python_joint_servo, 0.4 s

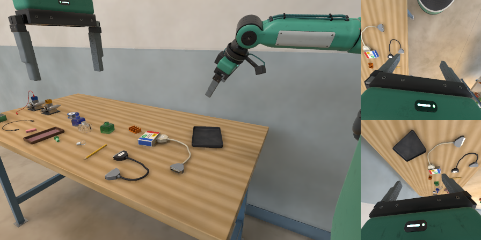R joints 32 106 -22 118 82 -68 20, 496 -571 298, 52 -22 -82, -1 96 -26, 110. L joints 121 -2 -96 64 121 -98 66, 583 -110 405, 0 0 -100, 0 100 0, 110. Torso joints 612. Camera 190 96 457, 53 -76 -37, -82 -57 -1
right.servo_j([0.551, 1.851, -0.387, 2.055, 1.430, -1.187, 0.352])
right.gripper.move(0.110)
left.servo_j([2.108, -0.026, -1.673, 1.114, 2.103, -1.706, 1.150])
left.gripper.move(0.110)
torso.move(0.612)

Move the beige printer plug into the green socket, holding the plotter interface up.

right.servo_j([0.658, 1.744, -0.571, 1.934, 0.976, -0.937, 0.228])
left.servo_j([2.109, -0.026, -1.672, 1.113, 2.104, -1.707, 1.150])
